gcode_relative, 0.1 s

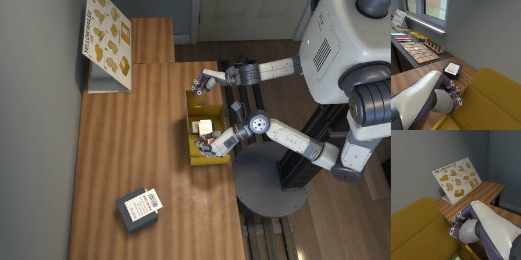R 454 -110 193, 66 38 -64, 51 -86 1, 1, tips 19 39 124, 22 57 127, 4 52 125, -12 51 121, -28 48 110. L 455 103 193, 66 -39 -64, -52 -86 -1, 0, tips 19 -38 124, 22 -57 127, 4 -51 125, -12 -52 121, -28 -49 109. Camera 568 620 1256, -8 -47 -88, -100 8 5

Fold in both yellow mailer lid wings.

T1 G91 G1 X0.0 Y0.0 Z0.0 A0.0 B0.0 C0.0 S0.1
T2 G91 G1 X0.0 Y0.0 Z0.0 A0.0 B0.0 C0.0 S0.0
